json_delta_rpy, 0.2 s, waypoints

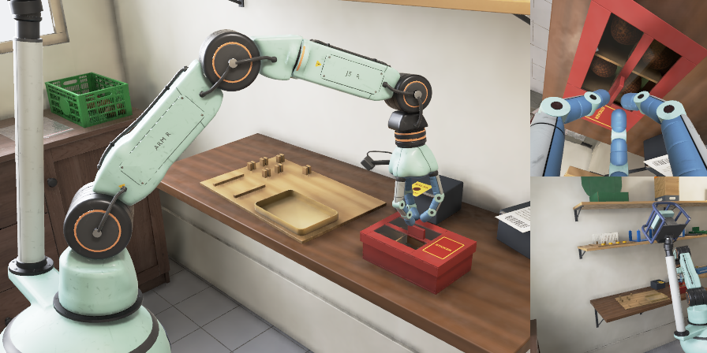R 480 -335 110, -4 -18 -98, 100 -6 -3, 14, tips 0 -20 146, 10 6 146, -12 7 145. Base. Camera -412 -925 675, 59 70 -41, 75 -66 -5

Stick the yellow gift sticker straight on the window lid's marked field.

{"arm": {"position": {"x": 6.6, "y": 7.5, "z": 20.0}, "rotation": {"roll": 0.5, "pitch": -5.8, "yaw": 0.5}, "grip": 0.29, "thumb": {"thumb_x": 0.0, "thumb_y": -9.0, "thumb_z": 0.0}, "index": {"index_x": 15.0, "index_y": 8.0, "index_z": 1.0}, "middle": {"middle_x": -12.7, "middle_y": 6.6, "middle_z": 1.0}}, "base": {"forward": 0.1, "left": 0.5, "turn_left": 0.0}}
